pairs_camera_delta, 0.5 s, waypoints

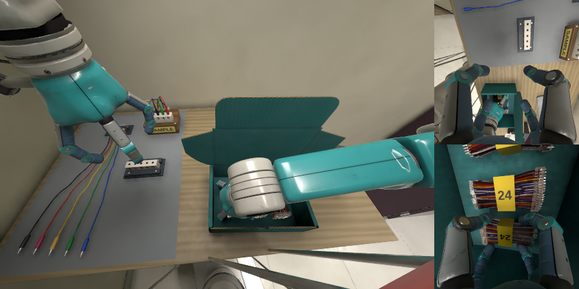R 45 156 400, -4 45 89, -70 63 -34, 58, tips 0 -38 123, 34 0 122, 0 34 122, -39 0 122. L -158 -5 246, -1 60 80, -71 -57 42, 73, tips 0 43 123, 43 0 124, 0 -43 124, -44 0 123. Base. Head -17 53. Camera 438, 0 -60 -80

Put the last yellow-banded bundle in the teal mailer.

R: position x=+1 y=-16 z=-21 rotation rx=-0.1 ry=+0.0 rz=+0.0 grip=+6 thumb thumb_x=+0 thumb_y=-2 thumb_z=+0 index index_x=+3 index_y=+0 index_z=+0 middle middle_x=+0 middle_y=+2 middle_z=+0 ring ring_x=-1 ring_y=+0 ring_z=+0 | L: position x=+0 y=-1 z=+0 grip=+1 thumb thumb_x=+0 thumb_y=+0 thumb_z=+0 index index_x=+0 index_y=+0 index_z=+0 middle middle_x=+0 middle_y=+0 middle_z=+0 ring ring_x=+0 ring_y=+0 ring_z=+0
